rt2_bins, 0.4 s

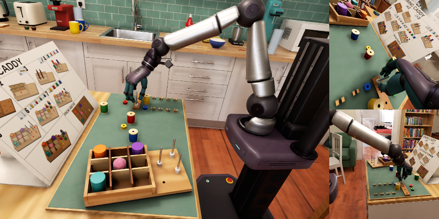R 561 -113 908, 1 1 -100, 86 51 2, 22, tips 15 28 125, 24 65 126, 6 66 126, -10 40 66, -21 39 59. Base. Camera 551 626 1310, -13 -84 -52, -99 10 10

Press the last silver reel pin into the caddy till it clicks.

0 128 128 116 128 127 128 196 128 128 128 128 128 128 128 128 128 128 128 128 128 128 128 128 128 128
